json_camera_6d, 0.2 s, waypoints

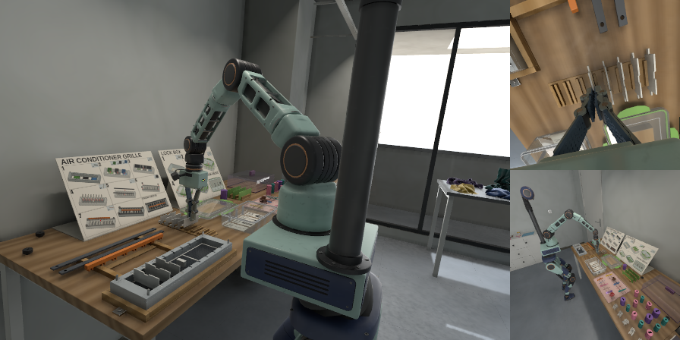R -250 179 1118, -9 98 18, -87 -16 46, 2. Base. Camera 1211, 8 -98 -17
{"arm": {"position": [-0.250, 0.179, 1.118], "rotation": [-0.480, 0.115, -0.870, -0.873, -0.161, 0.460], "gripper": 0.002}, "base": [0.000, 0.000, 0.000]}

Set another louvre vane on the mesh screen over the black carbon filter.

{"arm": {"position": [-0.246, 0.147, 1.101], "rotation": [-0.434, 0.123, -0.893, -0.897, -0.156, 0.414], "gripper": 0.000}, "base": [0.000, 0.000, 0.000]}
